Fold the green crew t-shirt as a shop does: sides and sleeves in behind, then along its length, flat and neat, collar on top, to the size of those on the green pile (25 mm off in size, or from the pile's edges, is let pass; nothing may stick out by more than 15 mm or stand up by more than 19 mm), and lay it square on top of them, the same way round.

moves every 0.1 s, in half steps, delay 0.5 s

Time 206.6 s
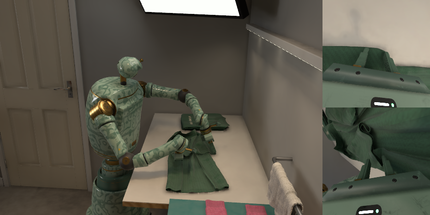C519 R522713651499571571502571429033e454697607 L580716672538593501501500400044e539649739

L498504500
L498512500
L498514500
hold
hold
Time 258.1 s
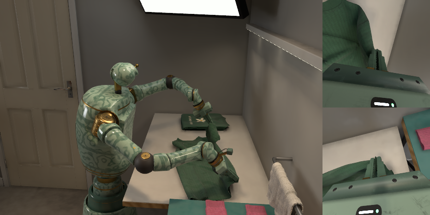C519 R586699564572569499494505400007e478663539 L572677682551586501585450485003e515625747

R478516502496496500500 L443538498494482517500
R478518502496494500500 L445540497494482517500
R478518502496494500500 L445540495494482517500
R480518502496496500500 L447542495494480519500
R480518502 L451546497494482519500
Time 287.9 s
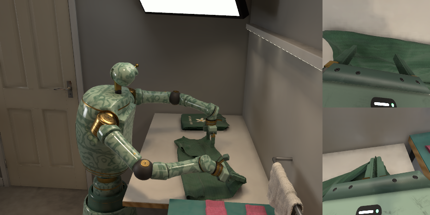C519 R600701566591542502502500400007e481671545 L574707681501600500508499400106e522648731

R498512500499500492500
hold
hold
hold
hold
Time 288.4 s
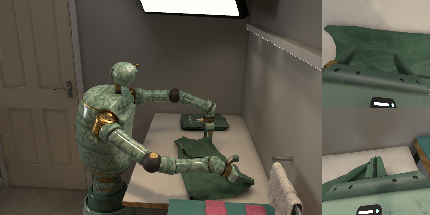C519 R607704566591542502502500400007e487669552 L571704681500600500508500400106e522646734

hold
R490500501500500496500
R480500500499500492500
R470502499501500488500
R464500500502500484500
R462500500500500484500
R462500500501500486500
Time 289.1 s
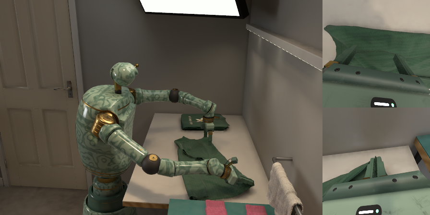C519 R607705566592540502502500400007e486672552 L571704681500600500508500400106e522646734

R462500500501500488500
R462498500499500490500
R464496498499500492500
R462498500501500494500
R462498500502500496500
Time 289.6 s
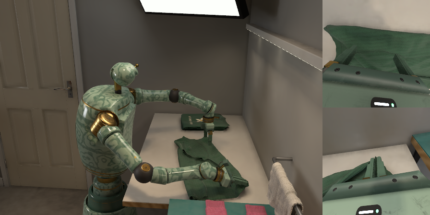C519 R599706566596529502502500400007e475682548 L571704681500600500508500400106e522646734

R464498500500500496500
R470498501
R478500500
hold
R496498500
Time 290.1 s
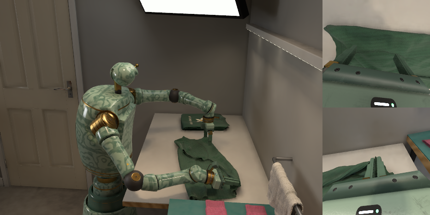C519 R589706566597523502502500400007e464689545 L571704681500600500508500400106e522646734

hold
hold
R490498499
R480498498
R468500497
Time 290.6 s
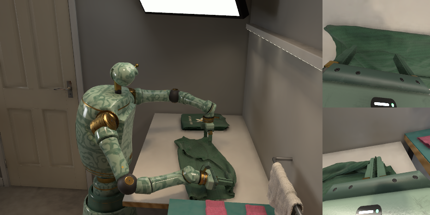C519 R583705566598521502502500400007e460690543 L571704681500600500508500400106e522646734

R462500498500500502500
R462500498
R462498498
R460500498500500502500
R460500498
